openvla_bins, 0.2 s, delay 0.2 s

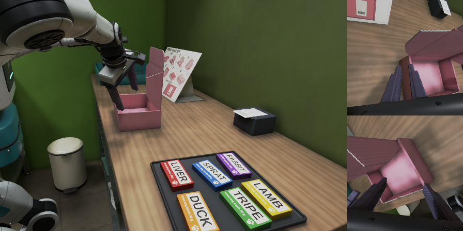R -167 -68 758, 2 55 83, -41 76 -50, 89. L -202 -177 1032, 57 82 -1, 31 -22 -93, 18. Base. Camera 358, 5 -93 -37

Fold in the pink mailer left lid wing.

128 126 139 120 145 151 178 137 124 139 135 148 123 35 128 128 128
